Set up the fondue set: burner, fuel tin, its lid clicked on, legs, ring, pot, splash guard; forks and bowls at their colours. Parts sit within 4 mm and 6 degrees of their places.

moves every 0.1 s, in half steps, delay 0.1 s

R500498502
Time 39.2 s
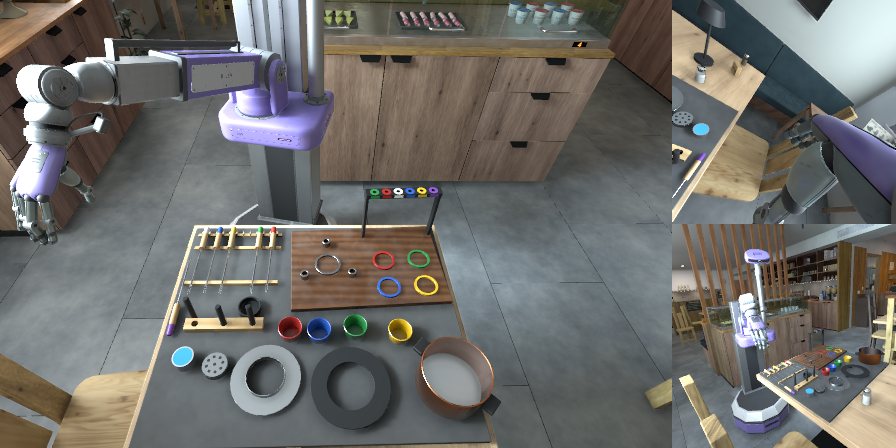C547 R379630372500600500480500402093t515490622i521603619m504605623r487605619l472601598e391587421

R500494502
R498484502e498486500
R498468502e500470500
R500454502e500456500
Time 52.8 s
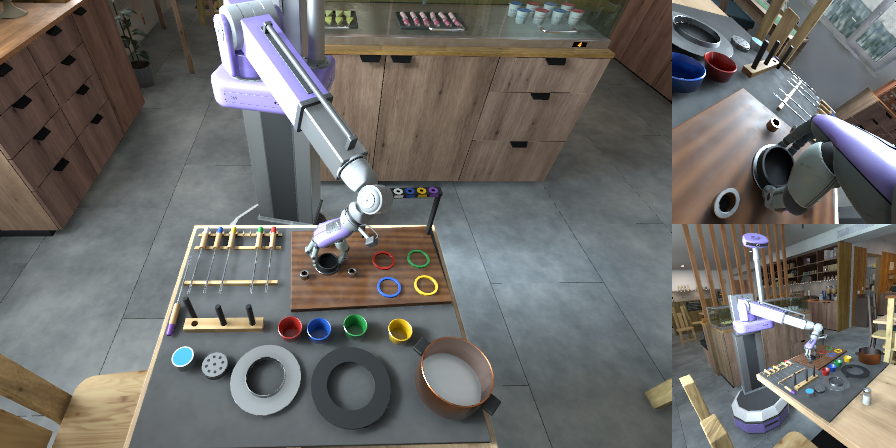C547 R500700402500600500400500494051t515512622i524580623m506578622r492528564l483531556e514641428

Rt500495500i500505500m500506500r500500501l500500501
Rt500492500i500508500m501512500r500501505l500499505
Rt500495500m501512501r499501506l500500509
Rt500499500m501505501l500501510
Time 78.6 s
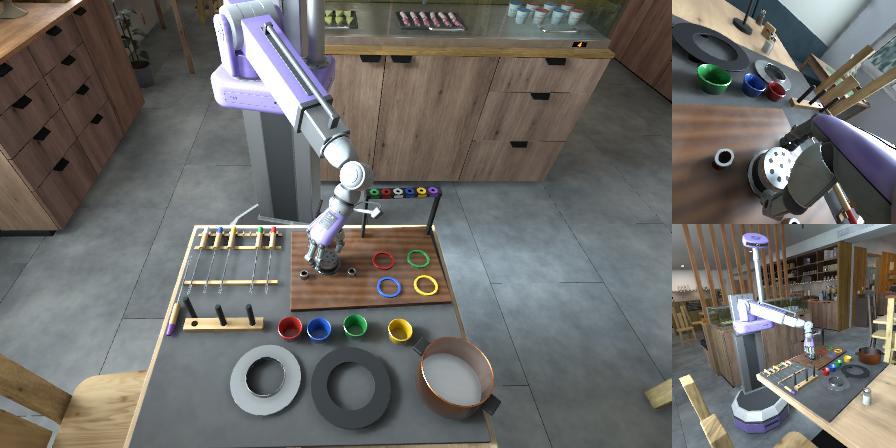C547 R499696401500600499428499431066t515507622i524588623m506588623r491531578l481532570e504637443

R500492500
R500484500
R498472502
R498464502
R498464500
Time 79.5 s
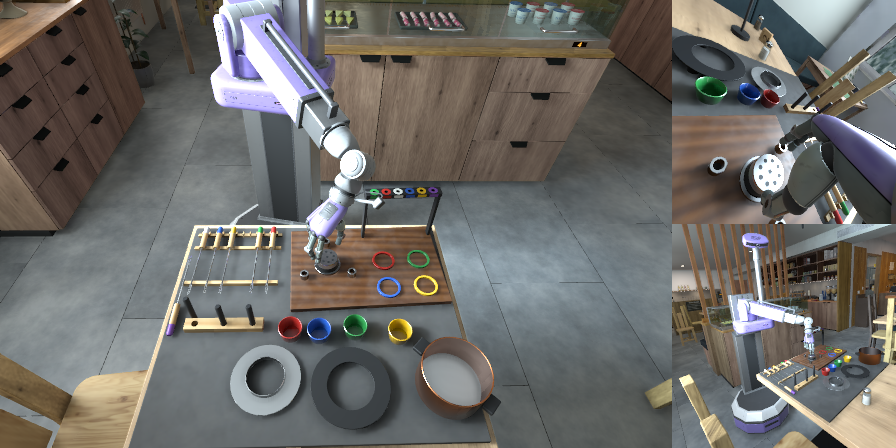C547 R499687401500600499428499431066t515507622i524588623m506588623r491531578l481532570e503630444

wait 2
Ri499501500m500499500
Rt500496500i498505499m499489498
Rt500490501i495510498m498470490
Rt500486500i494513496m499458476
Rt500487500i494510497m501462469
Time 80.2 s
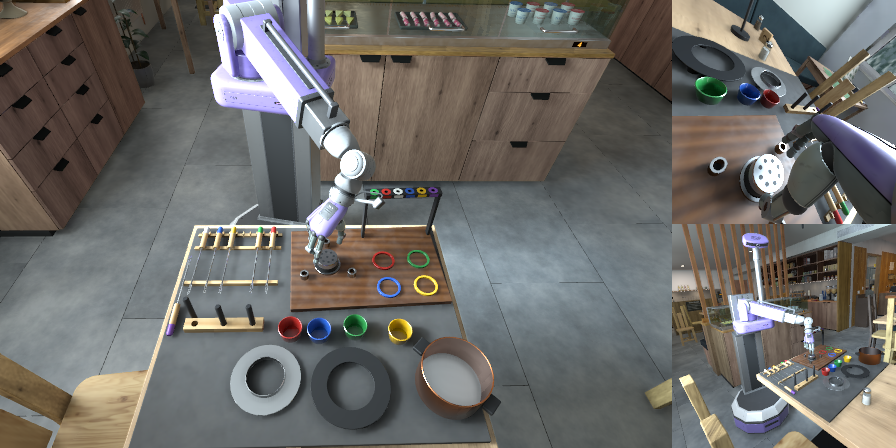C547 R499687401500600499428499431065t515498623i519598621m505559613r491531578l481532570e503630444

Ri496506498m501478476
hold
Rm501497494
hold
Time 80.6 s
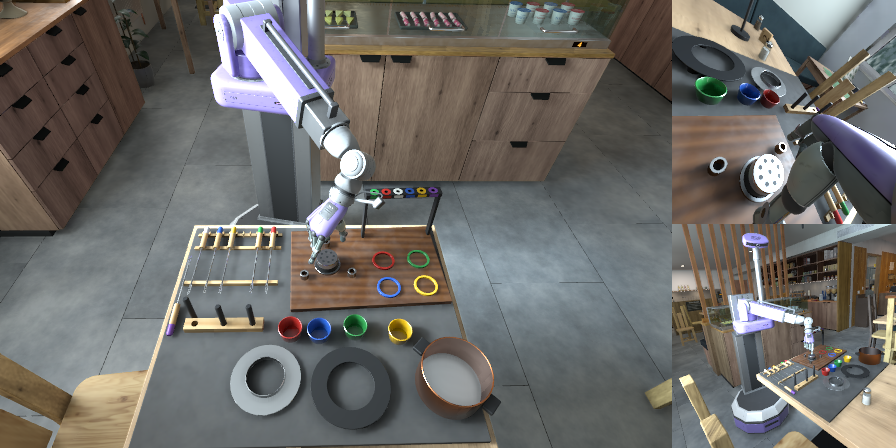C547 R499687401500600499428499431065t515490622i516603619m506537589r491531578l481532570e503630444

R496492499t500504500i500497501
R491484493500502500500t500507500i500494502
R479478481500504500500t500510500i500491503
R467474469500506500500t500510500i499490503
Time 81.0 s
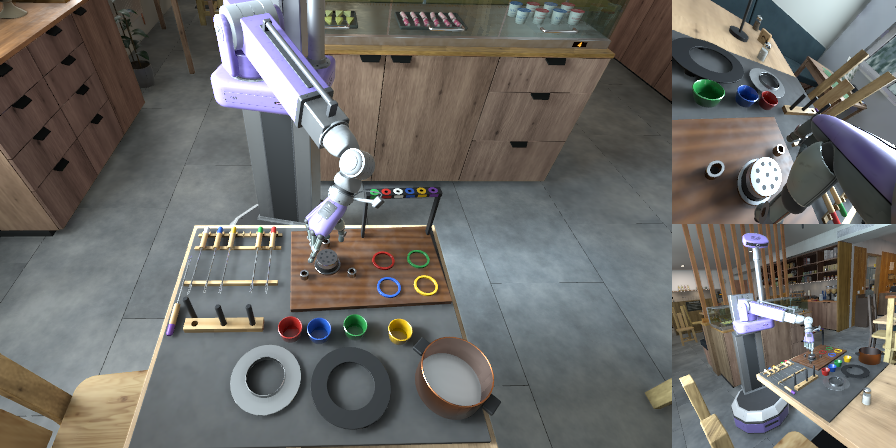C547 R498685399500600499427499432055t515497622i516597620m507536587r491531578l481532570e502628442

R453472456500508500500t500510500i499490502
R437472445500512500500t500511500i500490502
R428476438500512500500t500510500i500489501
R425478434500512500500t500508500i500489501
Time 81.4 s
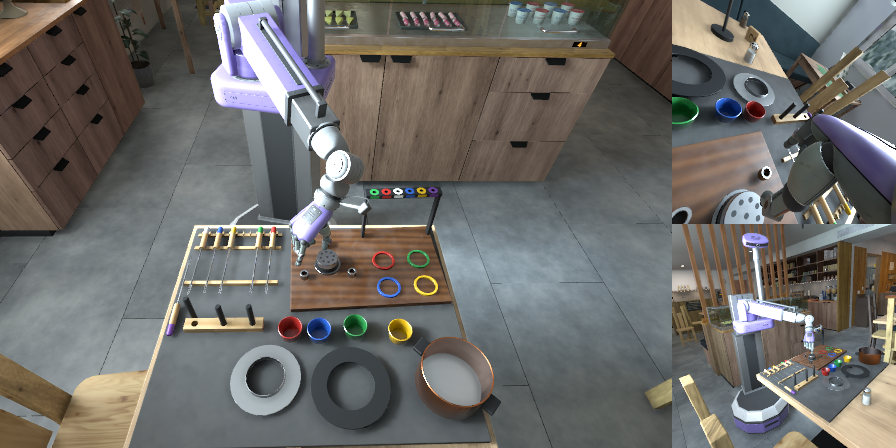C547 R486680389500600500422500438036t515509622i515584623m507536587r491531578l481532570e494624431

R423482433500512500500t500506500i500489500
R424484435498512500500t500505500i500490500
R424488435498512500500t500505500
R423492433500514502500t500506500i500495500
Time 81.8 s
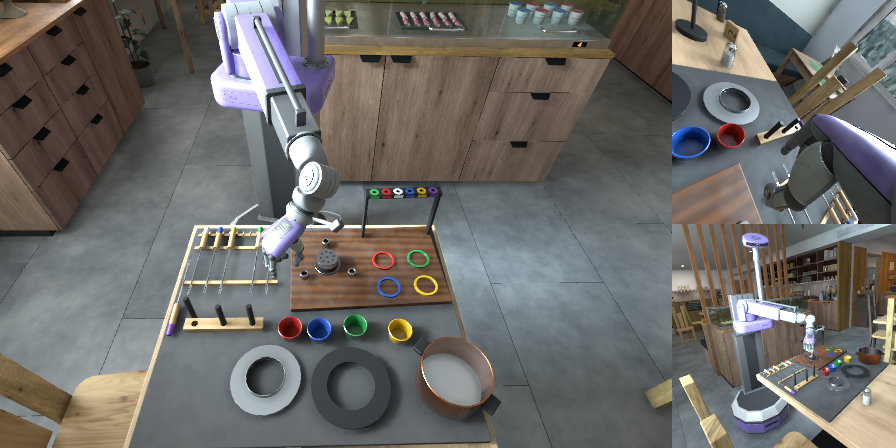C547 R471677374501600500417500445022t515517622i515572623m507536587r491531578l481532571e483621417

R430496436500512502500t500508500
R439500444498510502500t500500499i500498500
R453504456498508500500t501507497i501489498m500499498r500500498l501500499
R467508467498506500500t500504500i499500500m499500500r500500499l501500500
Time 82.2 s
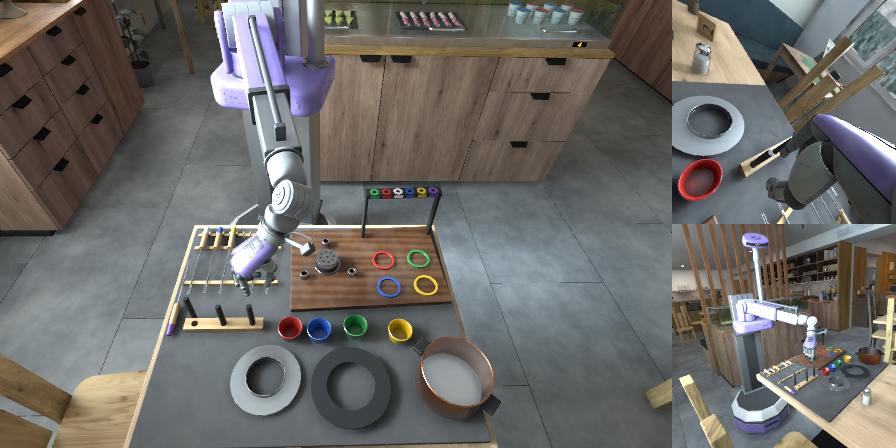C547 R458677362500600500413500451014t515522621i515567623m507536586r491531578l481532570e475622403

R481510479500504500500i500503500
R490508489
Ri500502500
R498500500
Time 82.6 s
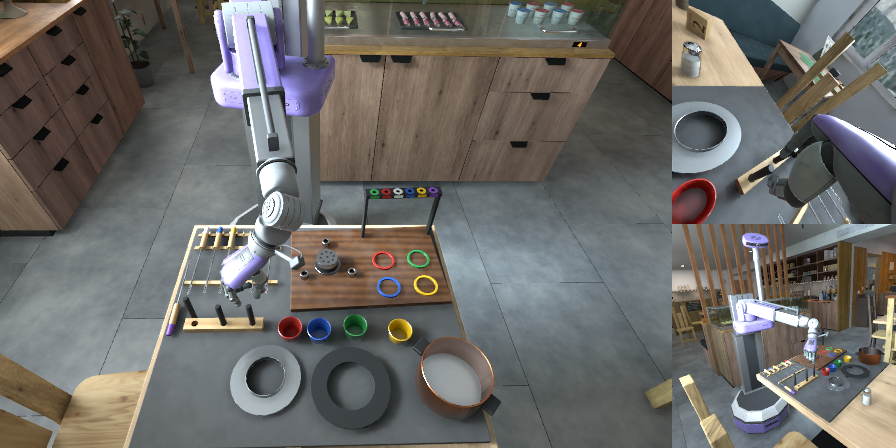C547 R456679359500600501412500453012t515526622i515569623m506536587r491531578l482532570e473624399

hold
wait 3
R498510502498502500500
R498520502
R500528502
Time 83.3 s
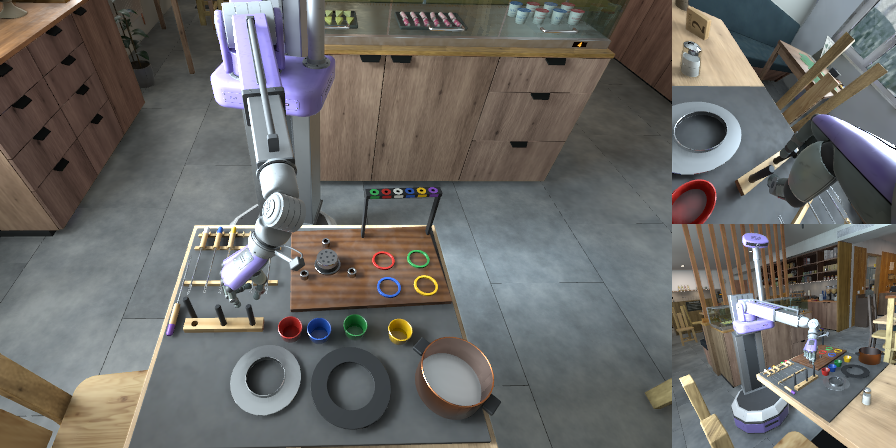C547 R456681359500600500412500453012t515526622i515569623m506536587r491531578l482532570e473626399

R500530502
R498526502
R498520502
hold
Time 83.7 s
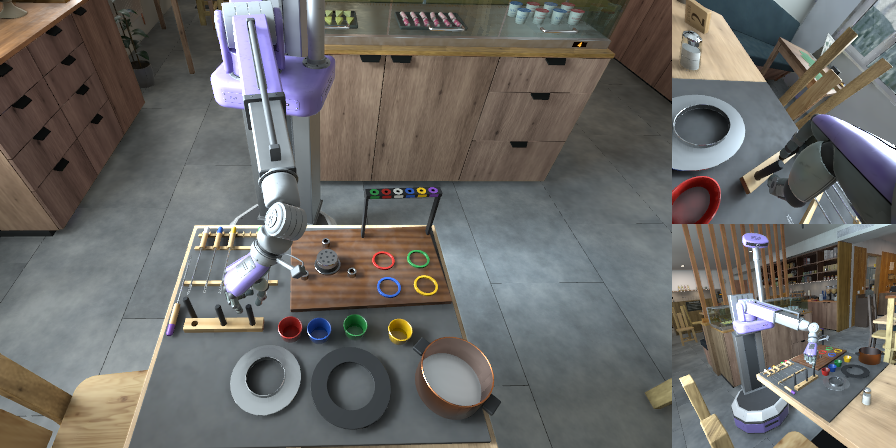C547 R456687359500600500412500453012t515526622i515569623m506536587r491531578l482532570e473631399

hold
hold
R498498502t500505500i500499500
Rt500506500i500497500
Rt500506500
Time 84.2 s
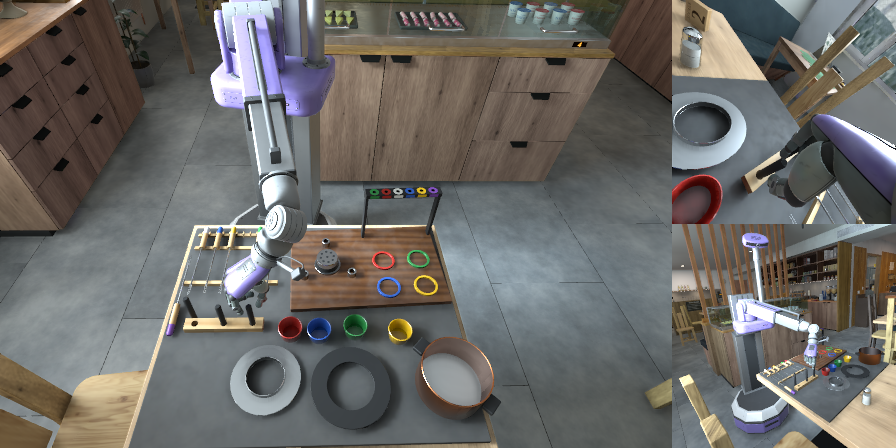C547 R456687359500600500412500453009t515528622i515568623m506536587r491531578l482532570e473631399

Rt500506500i500497500
Rt500505500i501496500
Rt500505499i501495499
Rt500504499i501495499
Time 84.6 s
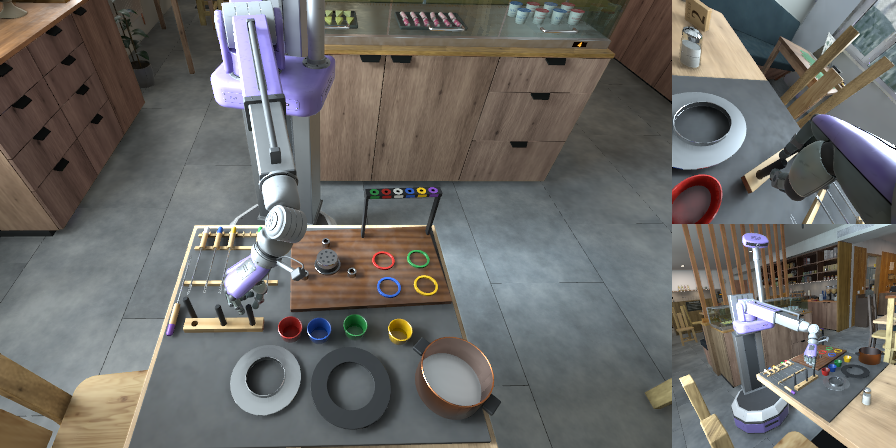C547 R456687359500600500412500453000t515535622i516564623m506536587r491531578l482532570e473631399

Rt500504500i500498500
Rt500503498i499501500
Rt501508496i500495499m501499497r500499497l501500498
Rt502512494i502488497m501498496r500499496l502499496
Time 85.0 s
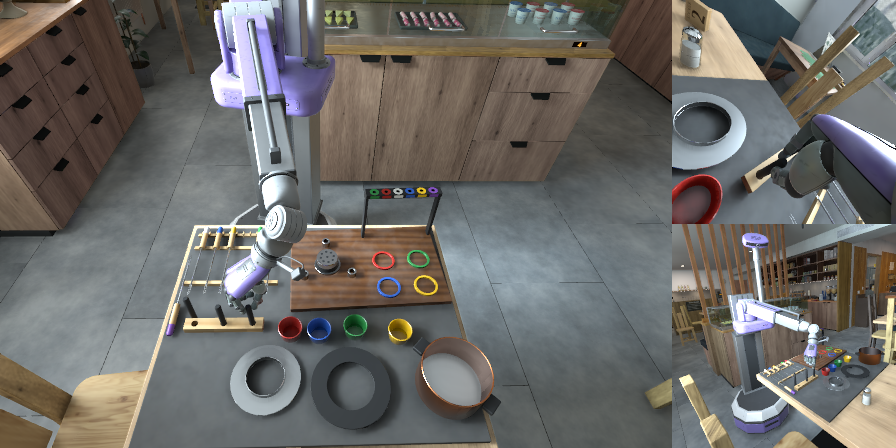C547 R456687359500600500412500453000t515538622i516564622m506536587r491531578l482532570e473631399

Ri502487497m501498496r500499496
R498494502t501512496i502486497m500498496r500499496l502499496
R498488502m500498496r500499496l501499496
R500476502t501513495i502486496m500498496r500499496l501499496
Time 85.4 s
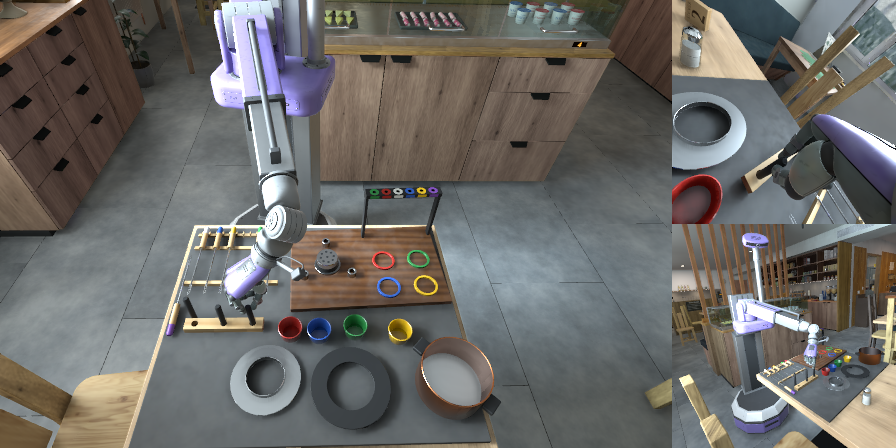C547 R456687359500600500412500453000t516538621i516561622m507534582r492530574l483531565e473631399

R503460504t501516495m500499496r500499496l501500496
R519456521t501516494m500499496r500499496l501500497
R546466550500498500500m500499496r500499496l501500497
R565470571500496500500t501514494m500499496r500499496l500500498
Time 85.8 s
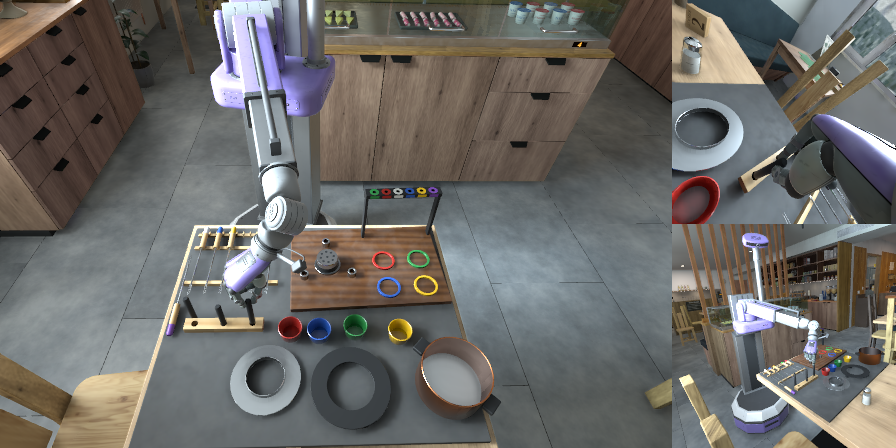C547 R458680362500600500412500453000t515539622i516562622m507533578r492529569l484530560e477624404

R568466577500494500500m500499496r500500496
R564460579500492500500m500499496r500500496l500501499
R562456580500492500500
R558460576502492498500m500500497r500500497
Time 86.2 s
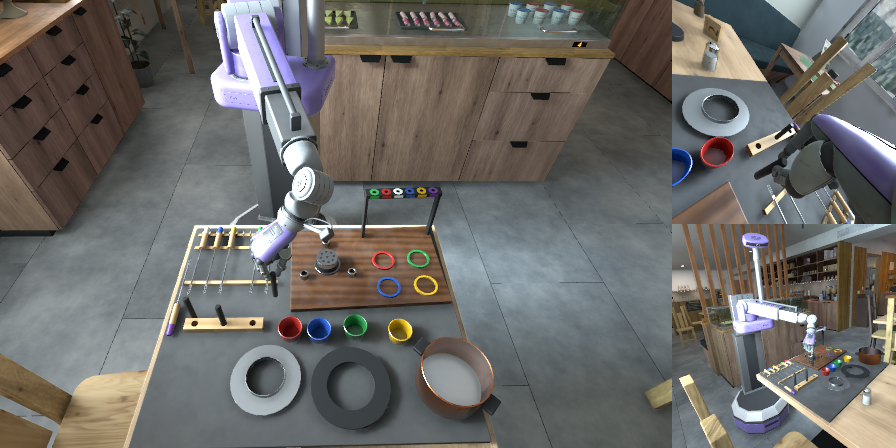C547 R472673377499600499414499449000t515539622i516562622m507532573r492528565l483531557e487618421

R552470567502494498500
R542484554502494500500
R532494540
R520500525
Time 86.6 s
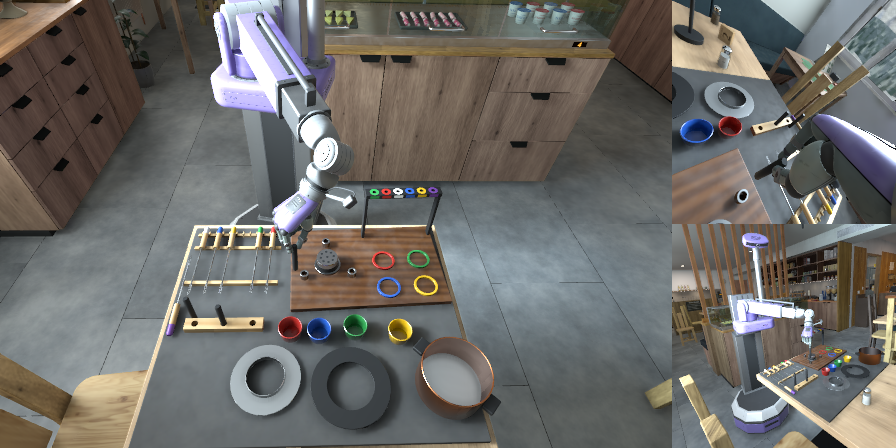C547 R482668390499600499416499445000t515539622i516562622m507532571r492528564l483531557e493615432

R510502513
R503502504
R500500502500498498500
hold
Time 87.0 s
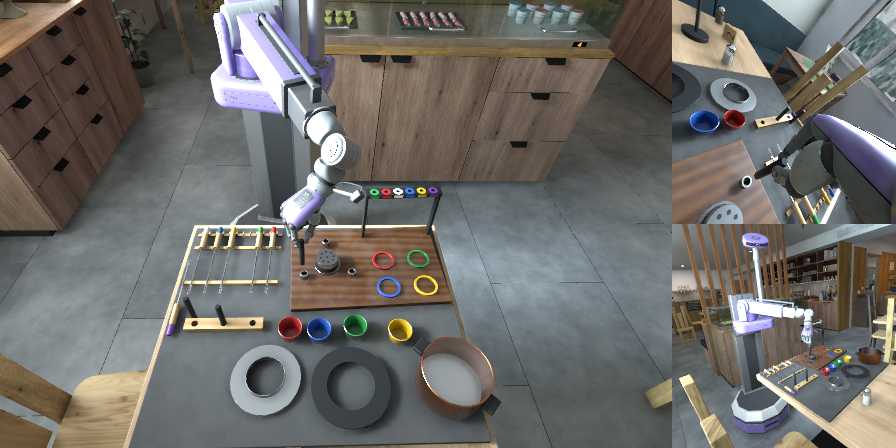C547 R485669392500600500416499445000t515539622i516562622m507532571r492528564l483531557e494615433

hold
R498498500
hold
hold
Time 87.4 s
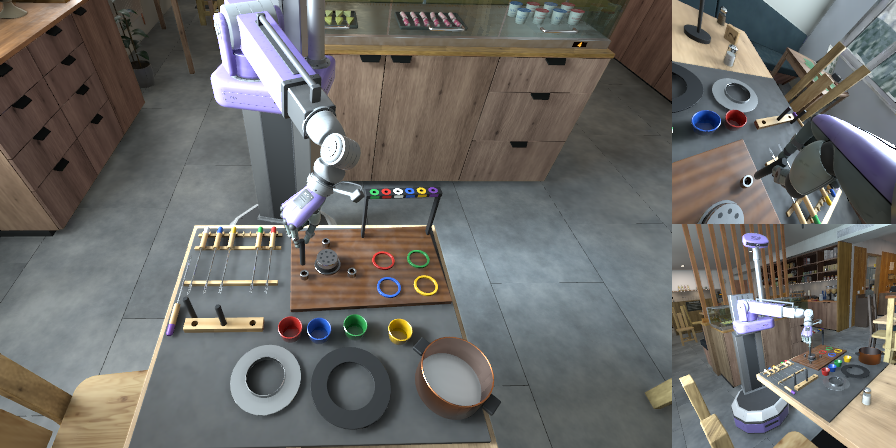C547 R485669392500600500417500445000t515539622i516562622m507532571r492528564l483531557e494615433

hold
R500516502t502514495m500500499
R500534502
R500538502
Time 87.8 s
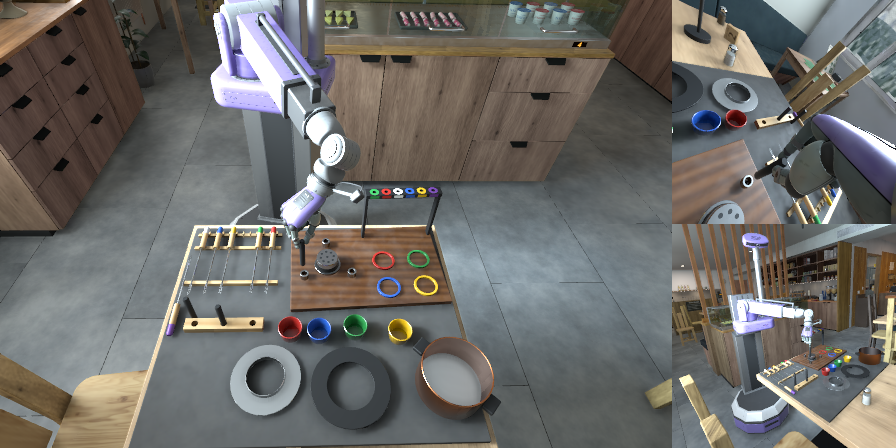C547 R485672392500600500417500445000t515539622i516562622m507532571r492528564l483531557e495618433

R500530500
R500522502
R500516502
R498512502
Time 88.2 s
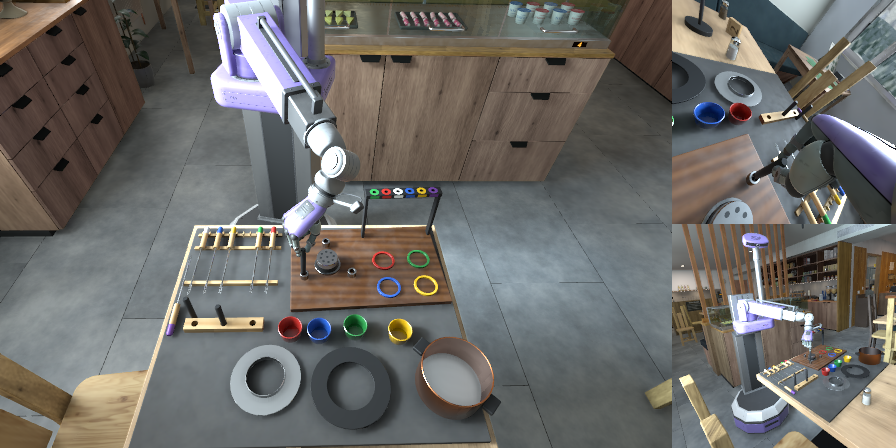C547 R485678392500600500417500445000t515539622i516562622m507532570r492528564l483531557e495623433

R498508500
hold
R498500500
hold
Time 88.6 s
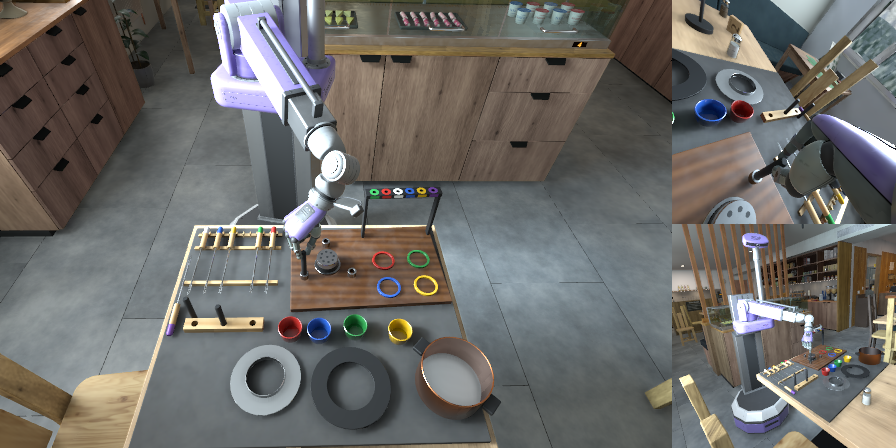C547 R485680392500600500417500445000t515539622i516562622m507532570r492528564l483531557e495624433

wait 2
R498504502500500502500
R500510502
R500512502
R498508500
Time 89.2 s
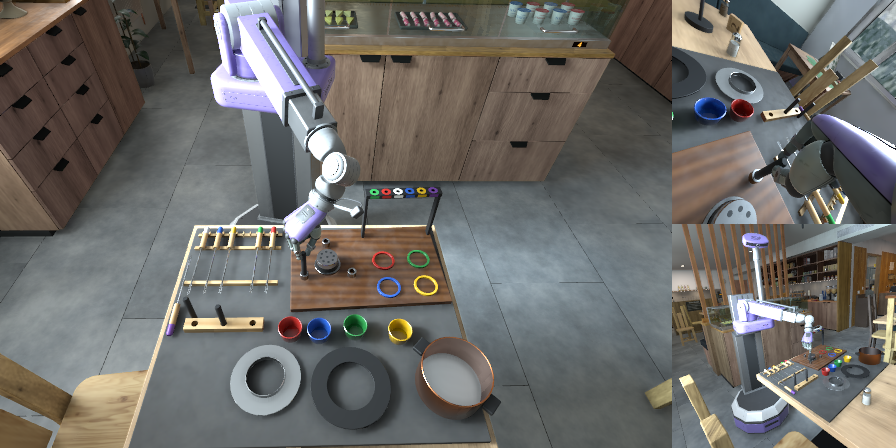C547 R485681392499600500417499445000t515539622i516562622m507532570r492528564l483531557e495626433

R498504500
hold
hold
hold
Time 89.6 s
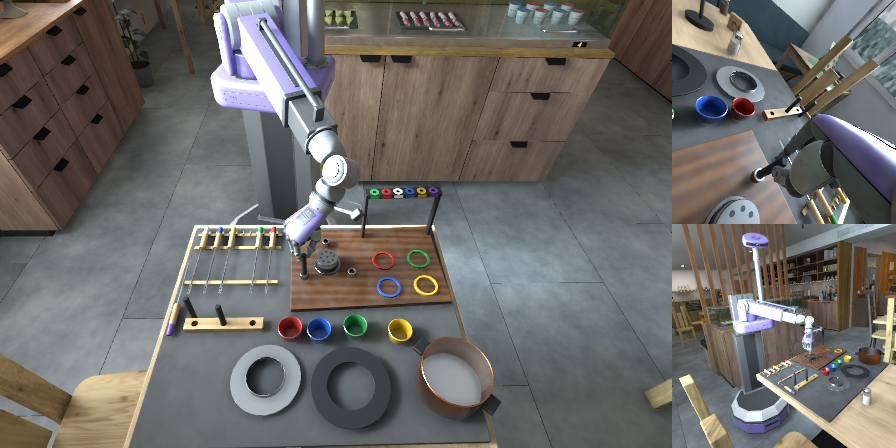C547 R485682392499600500417499445000t515539622i516562622m507532570r492528564l483531557e495626433

Rt502507497i501493498r500500499
Rt499500500i500499500r500500501l501500500
Rt500499500i500501500r499500500l500500499
Rt500499500r500500499l499500500
Rt500499500i500501500r500500499l500500501
Rt500499500l500500501
Rt500495500i500505500m500500501r500500501
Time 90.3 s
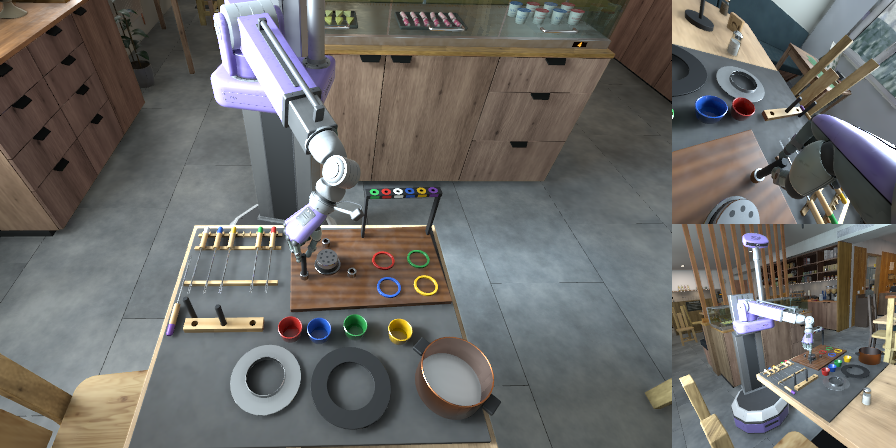C547 R485682392499600500417499445000t514536622i516564623m507532570r492528564l482531557e495626433

Rt501491500i500508500m500500506r500501505l500500505
Rt501490500m500502511r500501505l500501509
Rm500501508l500500506
Rm500501504r499502507l500501508
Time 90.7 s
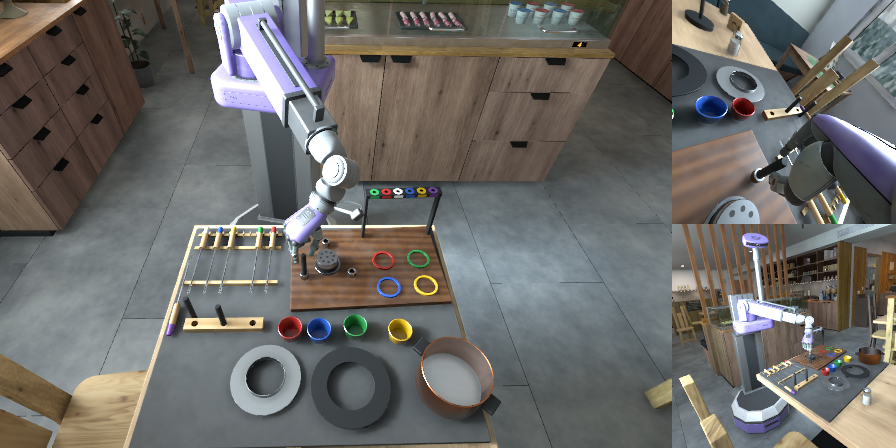C547 R485682392499600500417499445011t515527622i516572623m507533579r492529570l482531563e495626433

Ri499500500m500501503r499502507
Ri500498500m500501503r499502506l500501506
Ri500498500m500501503l500501502
Ri500497500m500501503r500500501l500501502
